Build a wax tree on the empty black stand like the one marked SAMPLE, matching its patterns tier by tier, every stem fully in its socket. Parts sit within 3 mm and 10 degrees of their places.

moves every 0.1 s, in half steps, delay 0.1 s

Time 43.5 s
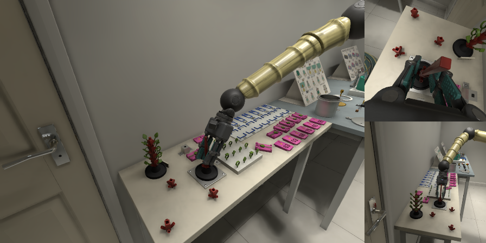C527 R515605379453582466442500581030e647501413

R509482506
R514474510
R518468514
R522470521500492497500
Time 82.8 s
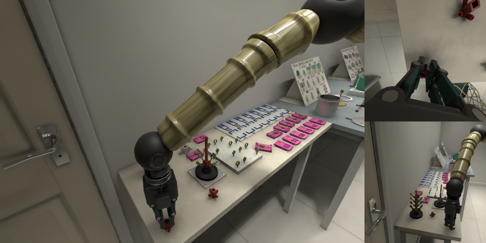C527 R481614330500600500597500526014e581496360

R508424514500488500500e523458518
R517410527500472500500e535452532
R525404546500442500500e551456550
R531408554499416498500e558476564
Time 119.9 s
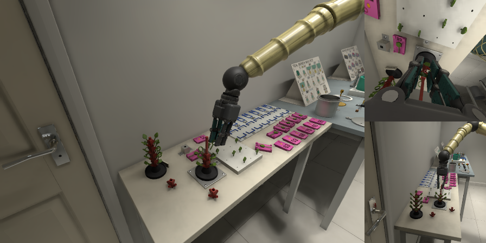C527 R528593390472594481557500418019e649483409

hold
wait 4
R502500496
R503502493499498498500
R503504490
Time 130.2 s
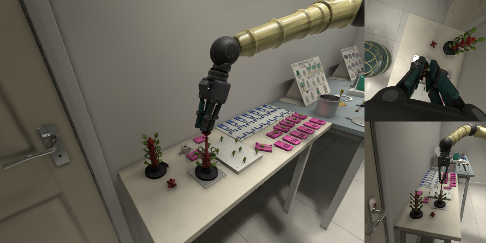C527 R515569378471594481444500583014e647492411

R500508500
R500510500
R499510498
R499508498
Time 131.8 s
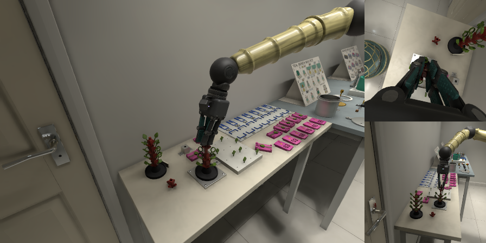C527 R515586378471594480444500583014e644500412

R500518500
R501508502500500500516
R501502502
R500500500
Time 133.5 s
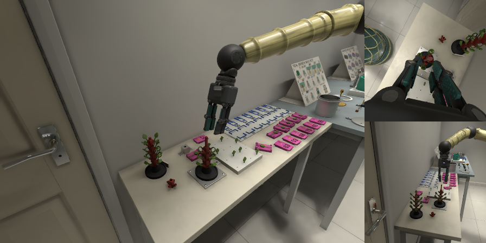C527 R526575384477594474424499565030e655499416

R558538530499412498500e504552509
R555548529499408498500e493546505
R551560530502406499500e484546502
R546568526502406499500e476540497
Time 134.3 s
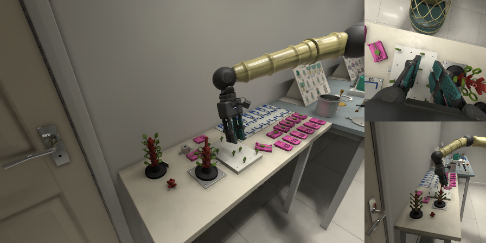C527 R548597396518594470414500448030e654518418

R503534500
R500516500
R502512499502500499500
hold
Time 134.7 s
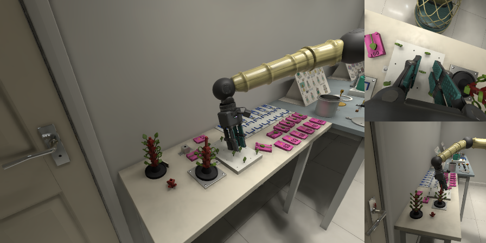C527 R549606397520594471418500443030e653522418

hold
R499498498
hold
hold
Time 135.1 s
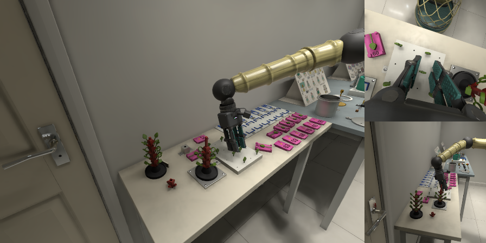C527 R549606397520594472418500443030e653522417

R500500500
R500508500
R500518500
R499524498
R499522498
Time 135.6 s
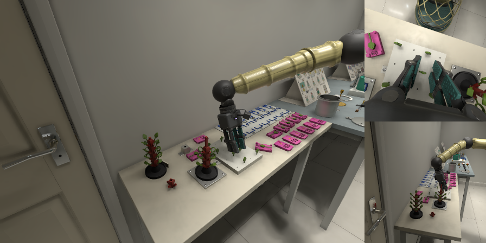C527 R549608397520594472418500443030e653523417

R499518498
R499512498
R500506497e503508500
R502502499500500500470e505508504
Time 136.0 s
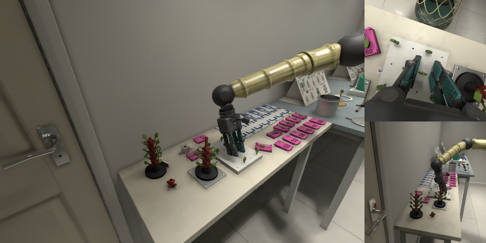C527 R549612397520594472418500443030e652525417

hold
hold
hold
hold
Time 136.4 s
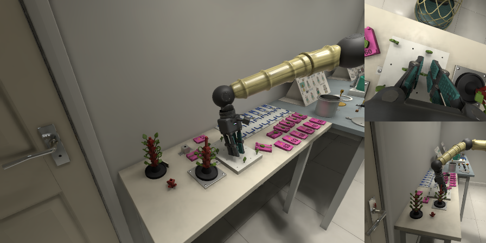C527 R549612397520594472418500443020e652526417

R500496500
R500488500
R500468500
R498446497501500502500
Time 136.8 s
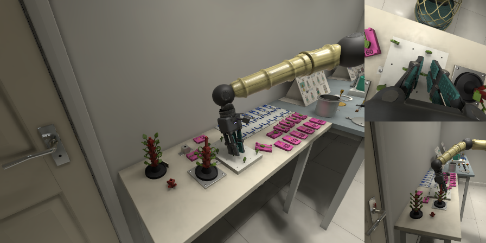C527 R549611397520594472418500443019e653525417

R496424484506500505500e510458503
R493410466514500510500e517448503
R486414443530500521500e516426498
R480424424543500529500e510418493
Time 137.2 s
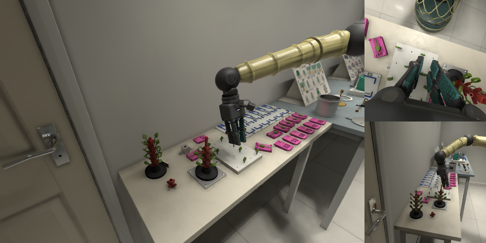C527 R547594392514597480418500443019e655516418

R469430412549500534500e490416485
R458446407547500535500e464424477
R443472413542498531500e432446467
R433498430535500524500e418470465
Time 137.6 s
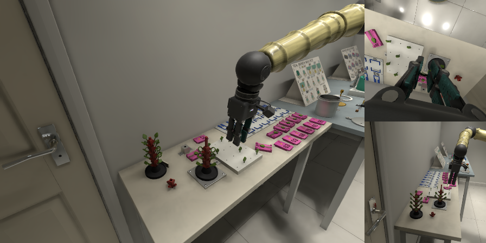C527 R540580373489598516418500443019e653498415

R439520463520500515500e427496471
R451530491e451514483
R473524507e479516495
R489514508e492512499
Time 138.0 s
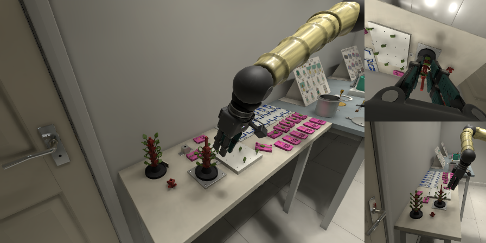C527 R527585366481594528418500443019e637496408

R496504501e498506501
hold
hold
R501502502
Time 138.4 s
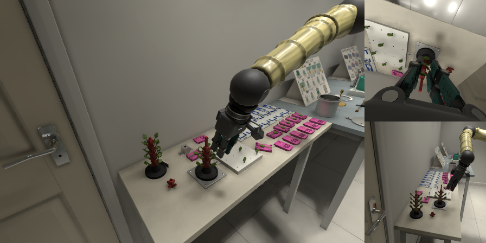C527 R527586366481594528418500443019e636497408

hold
hold
R500498500
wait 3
R497500500498500501500
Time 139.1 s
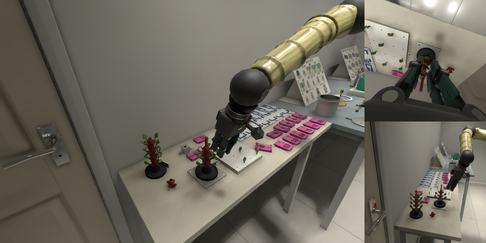C527 R527586367481594528418500443019e637497409

R496502498497498502500
R494504499497496502500
R493504500497496502500
R493504500497498502500
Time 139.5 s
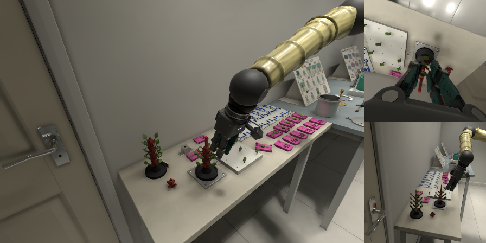C527 R526586367479594526419498441019e637498409

R496506501
R495508503
R495510506
R495512506
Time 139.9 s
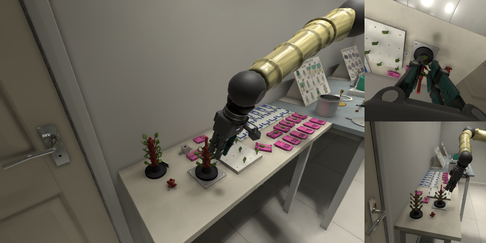C527 R525588367478594524419496441019e637499409

R495512506
R495508506e498512501
hold
R498500501
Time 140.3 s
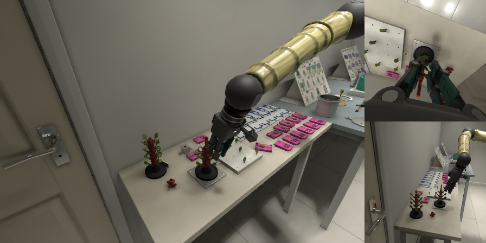C527 R524590369478595524419497441019e637501409

hold
hold
hold
R500500500
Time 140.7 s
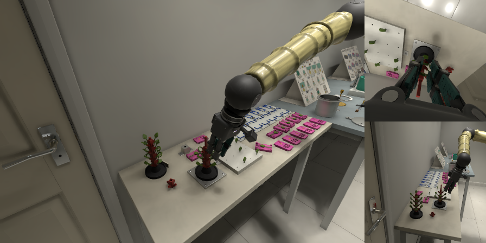C527 R523590369478594524419496441019e637501409

hold
hold
R500500500500500500510
hold
hold
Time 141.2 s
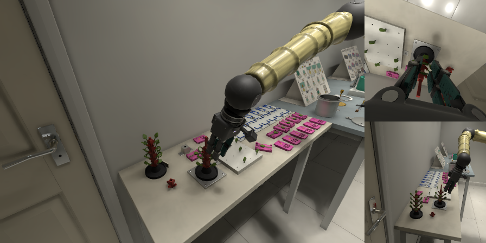C527 R523590369478594524419496441028e637501409

hold
R500498497
R502494496
R506480491
R513462483e510480500
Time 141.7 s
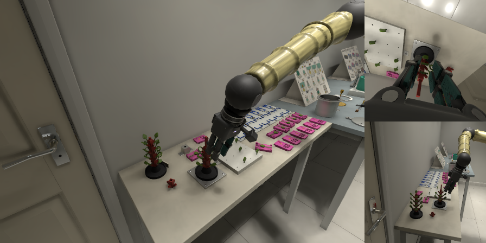C527 R524590369478594524419496441030e637501409

R519446496496500498500e522476504
R524436527494500495500e543472511
R521448564485500489500e549490517
R510482593474502477500e534520517
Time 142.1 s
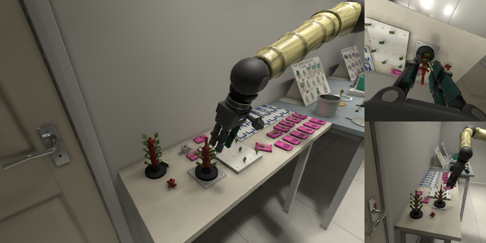C527 R527579369479595522419496441030e642495410

R498518607466502470500e509546513
R488540607463500470500e485560506
R485554599463500470500e464572498
R485560592465502471500e445572488
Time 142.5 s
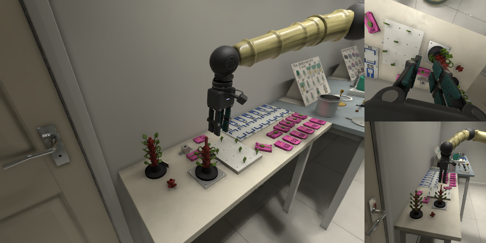C527 R528580391498600499419498442030e645504413

R486570584470502475500e437572481
R488578573476500480500e439572477
R491576553485500486500e448564478
R496566525495500493500
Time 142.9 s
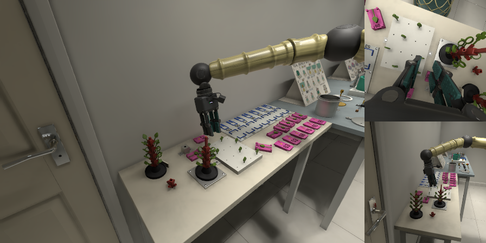C527 R525595410517595474418499443030e632520410

R499548508
R500528500
R500510500
hold
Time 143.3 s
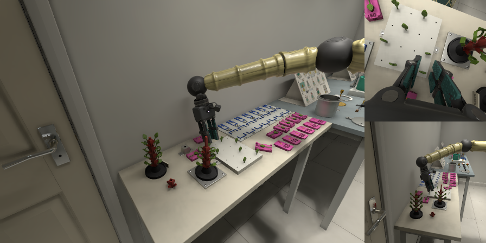C527 R525606414520594471418500443030e628527407

hold
hold
hold
hold
R499508498
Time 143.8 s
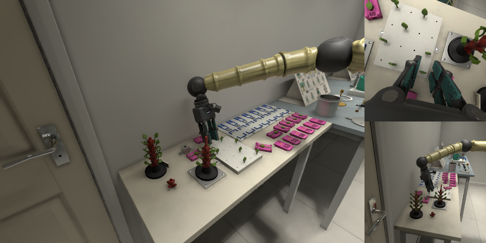C527 R525606414520594472418500443030e628527408

R499518498
R499524498
R498524501
R500518500
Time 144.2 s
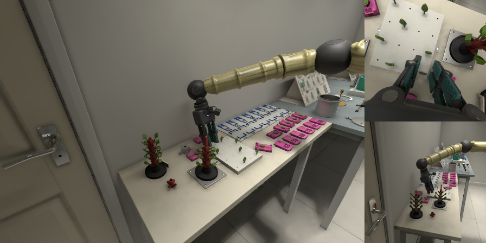C527 R524610414520594472418500443030e628528407

R500510500
R500506500
R500504500500500500470
hold
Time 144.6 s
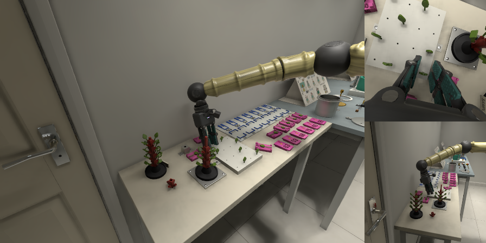C527 R524612414520594472418500443030e627530407

hold
hold
R499498498
R499494498
R499488498e501500502
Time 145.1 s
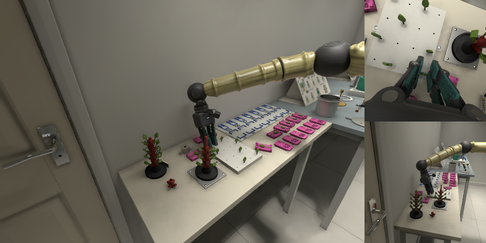C527 R524612414520594472418500443020e627530407

R500468500e508492504
R499446498
R489422488501506502500
R479412474505516504500e508452504
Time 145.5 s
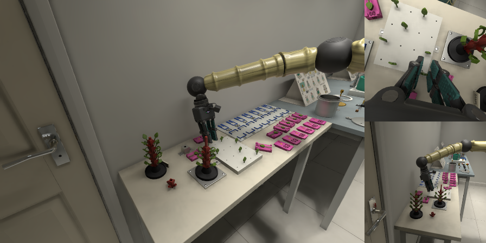C527 R523601413518594472417500444020e628524408

R464414457517540507500e516440506
R454424447527564510500e518432504
R454432439531574509500e505426497
R456440438532574507500e488420484
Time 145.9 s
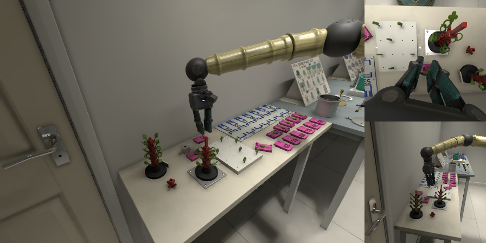C527 R516586404505598483403501476020e630514408

R458452434531572502500e468420469
R460456430532572497500e446422452
R465460427533574491500e427426436
R468472414533578484500e406440417
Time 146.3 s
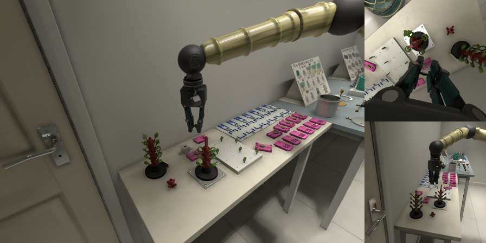C527 R507575389502600506405501531020e624496402

R468486405532582479500e390460402
R480518406526570481500
R492546420518552484500
R508558460509530489500
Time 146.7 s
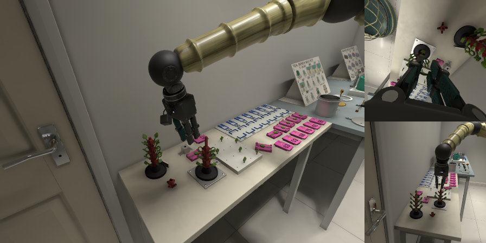C527 R501576370523595520435500576020e603487383

R514552500502512496500e488530501
R512534513
R507516510
R501504502
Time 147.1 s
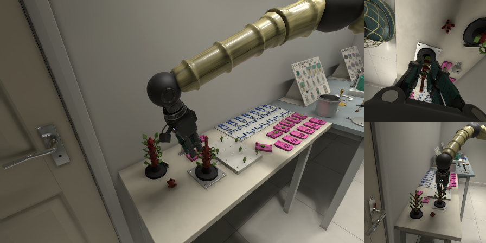C527 R504586368528594519443500582020e598492380

R500500500
hold
hold
hold
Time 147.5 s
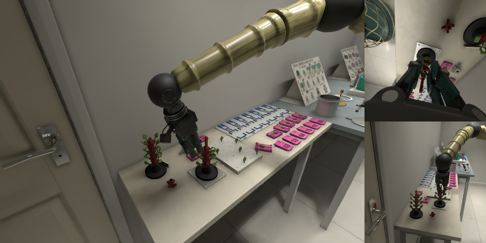C527 R504586368528594519443500582020e598493381

hold
hold
hold
R500500503
R499502506501500502500
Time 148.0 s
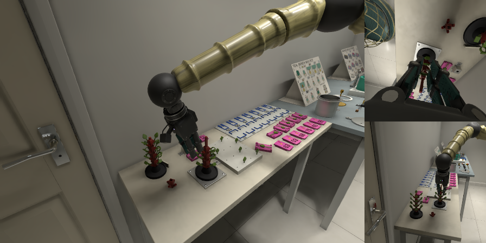C527 R504586369528594519443500582020e598493381

R500504507500498503500
R500504507500498503500
R502504506500500503500
R503506505500500503500
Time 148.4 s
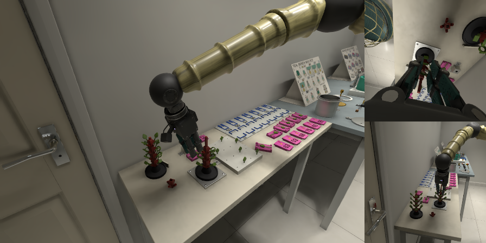C527 R504586370526594520442499581020e599493382

R503508505
R506508505
R509510506
R509510506
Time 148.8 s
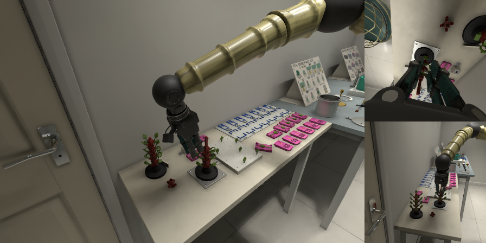C527 R504588371525595520442499581020e600493383

R505508504
R501504502
R500502500
hold
